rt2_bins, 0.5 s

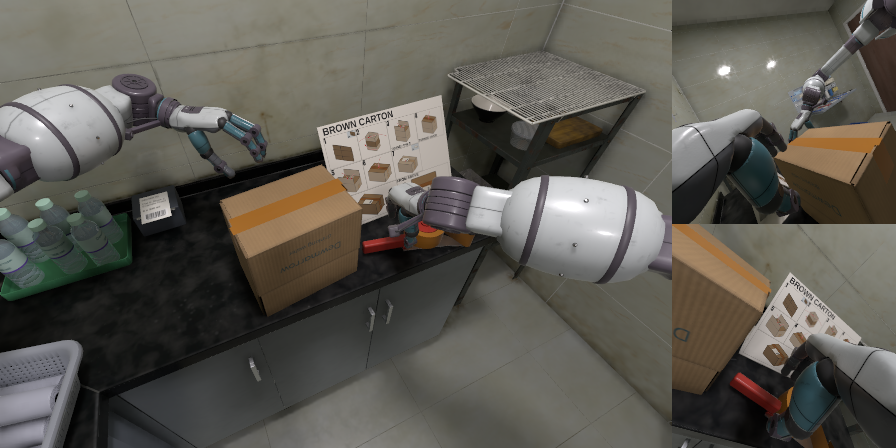R 721 -97 132, 18 -5 -98, 93 34 16, 70, tips 22 13 153, 29 103 155, 6 103 154. L 756 283 267, -9 -54 -84, -6 84 -54, 70, tips 21 -14 153, 30 -103 155, 6 -105 155. Base. Head 6 46. Camera 161 8 702, 69 7 -72, 10 -100 0

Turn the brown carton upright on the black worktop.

0 79 144 143 155 81 82 105 128 128 128 128 128 128 128 128 128 139 111 104 106 178 167 104 128 129 128 128 127 128 128 129 128 128 128 128 128 128
